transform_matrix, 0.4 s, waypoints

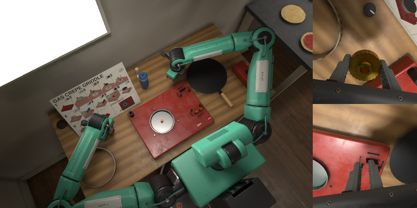R 527 -118 191, 0 0 -100, 38 -93 0, 15. L 461 340 146, 1 1 -100, 61 -80 0, 54. Base. Camera 73 235 1280, 33 -16 -93, -52 -85 -4
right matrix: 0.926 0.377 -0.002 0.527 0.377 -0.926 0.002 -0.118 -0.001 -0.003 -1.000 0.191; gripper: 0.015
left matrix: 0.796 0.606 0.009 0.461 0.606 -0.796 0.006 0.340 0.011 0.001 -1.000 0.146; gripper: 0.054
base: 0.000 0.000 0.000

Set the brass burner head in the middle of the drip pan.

right matrix: 0.926 0.377 -0.001 0.527 0.377 -0.926 0.004 -0.119 0.000 -0.004 -1.000 0.191
left matrix: 0.846 0.533 -0.001 0.414 0.533 -0.846 0.002 0.195 0.001 -0.002 -1.000 0.140; gripper: 0.044
